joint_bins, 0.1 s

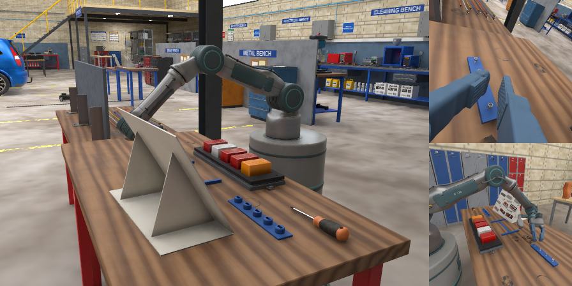R joints 4 61 72 -51 94 -43, 574 -228 927, -53 -74 -41, -83 55 8, 18. Torso joints 173. Base. Camera 1096 1183 1301, -50 -83 -25, -86 51 1

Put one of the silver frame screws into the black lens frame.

128 128 129 128 127 129 50 128 128 128 128
